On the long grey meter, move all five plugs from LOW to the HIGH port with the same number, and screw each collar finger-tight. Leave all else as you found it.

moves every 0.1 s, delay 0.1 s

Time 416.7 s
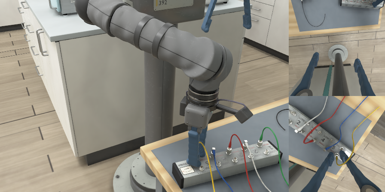C532 R530628381500600500458499409021e469547435 L563575468500600500402500480124e633512515

hold
hold
R500500500500503500500
R500500500500519500500
R500500500500538500500
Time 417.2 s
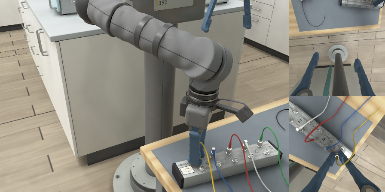C532 R530628381500600500456500410010e469547435 L563575468500600500402500480124e633512515

R500500500500556500500
R500500500500567500500
R500500500500572500500
R500500500500575499500
R500500500500575499500
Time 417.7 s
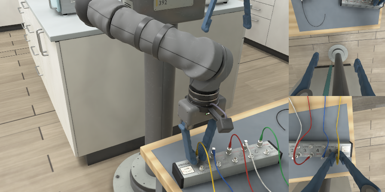C532 R530628381500600500407500464010e468548435 L563575468500600500402500480124e633512515

R500500500500573500500
R500500500500562500500e499509500
R500500500500547500510
R500500500500529500500
hold
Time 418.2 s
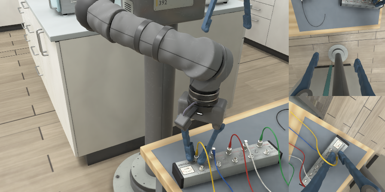C532 R530628381500600500413500549013e468551435 L563575468500600500402500480124e633512515

R500500500500506500500
R500500499500499500500
R500500499500481500500
R500500499500461500500
R500500500500443500500
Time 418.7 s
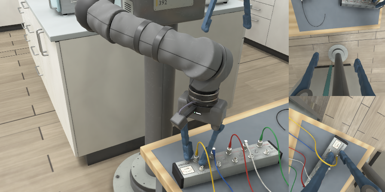C532 R530628381500600500411500546020e468551435 L563575468500600500402500480124e633512515

R500500500500433500500
R500500501500428500500
R500500500500426500500
R500500500500425500500
R500500500500427500500
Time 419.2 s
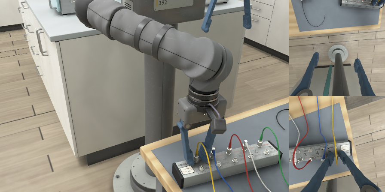C532 R530628381500600500409500458020e468549435 L563575468500600500402500480124e633512515

R500500500500438500500
R500500500500453500480
R500499500500471500500
R500500500
hold
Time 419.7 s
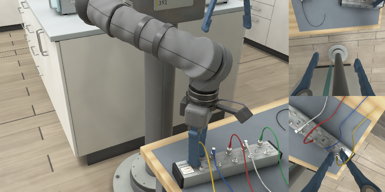C532 R530628381500600500458500409020e468547435 L563575468500600500402500480124e633512515

hold
hold
R500500500500503500500
R500500500500519500500
R500500500500538500500
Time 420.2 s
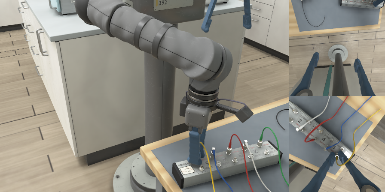C532 R530628381500600500459500409010e468547435 L563575468500600500402500480124e633512515

R500500500500556500500
R500500500500567500500
R500500500500572500500
R500500500500572500500
R500500500500567500500
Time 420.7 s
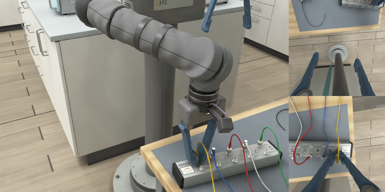C532 R530628381500600500407500463011e468548435 L563575468500600500402500480124e633512515

R500500500500560500500
R500500500500550500500
R500500500500542500500
R500500500500534500500
R500500500500527500500
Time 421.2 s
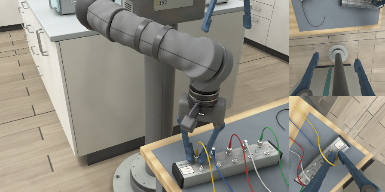C532 R530628381500600500406500535010e468550435 L563575468500600500402500480124e633512515

R500500500500519500500
hold
hold
R500500500500502500500
hold
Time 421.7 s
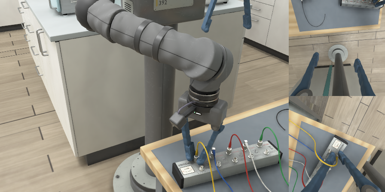C532 R530628381500600500415500553010e468551435 L563575468500600500402500480124e633512515

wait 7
R500500500500500500511
hold
hold
hold
hold
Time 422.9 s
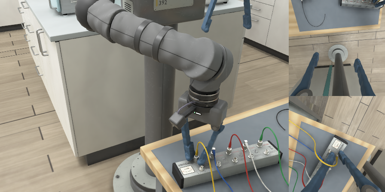C532 R530628381499600500416500554021e468551435 L563575468500600500402500480124e633512515

hold
R500497499500491500500
R500490499500473500500
R500479500500454500507
R500465501500440500500
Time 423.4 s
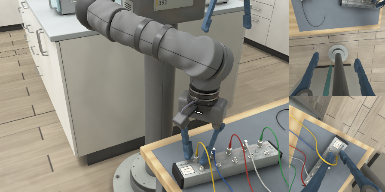C532 R530627381500600500409500541021e468550435 L563575468500600500402500480124e633512515

R499453502500439500500
R498445506500450500500
R496442512500465500540
R493444524501481500540
R490452531501492500540
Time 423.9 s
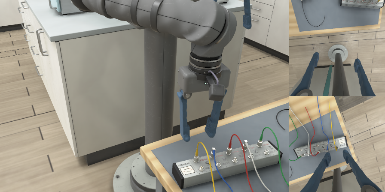C532 R529606384500600499404500473068e464536436 L563575468500600500402500480124e633512515

R489464534501497500540
R490477529501500500540
R493488519501500500540
R497495509501500500535
hold
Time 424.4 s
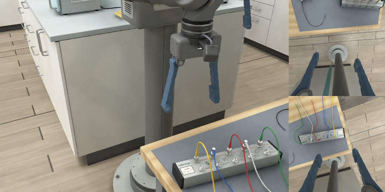C532 R526596394500600499405500470109e455530438 L563575468500600500402500480124e633512515

R500500501
hold
hold
hold
hold
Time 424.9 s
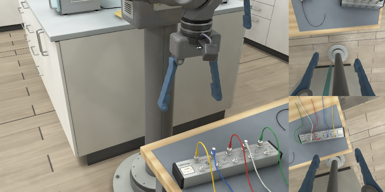C532 R526596394500600500405500470124e455530438 L563575468500600500402500480124e633512515

hold
hold
hold
hold
hold
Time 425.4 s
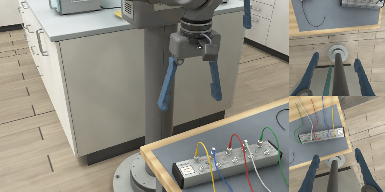C532 R526596394500600500405500470124e455530438 L563575468500600500402500480124e633512515

done
